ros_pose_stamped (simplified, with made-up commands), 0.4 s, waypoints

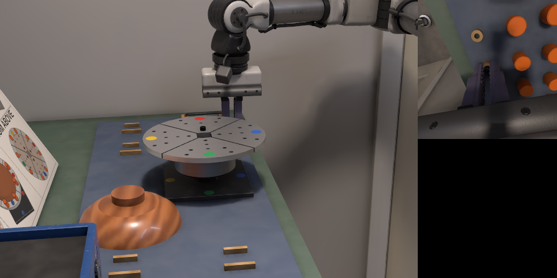R 619 -203 34, 0 0 -100, 99 10 0, 9. Camera 589 959 446, 6 -94 -35, -100 -6 -3
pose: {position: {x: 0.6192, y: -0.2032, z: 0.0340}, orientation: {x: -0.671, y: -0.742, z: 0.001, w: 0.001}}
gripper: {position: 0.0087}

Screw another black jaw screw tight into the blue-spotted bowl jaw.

pose: {position: {x: 0.6185, y: -0.2026, z: 0.0480}, orientation: {x: -0.667, y: -0.745, z: 0.001, w: 0.001}}
gripper: {position: 0.0000}
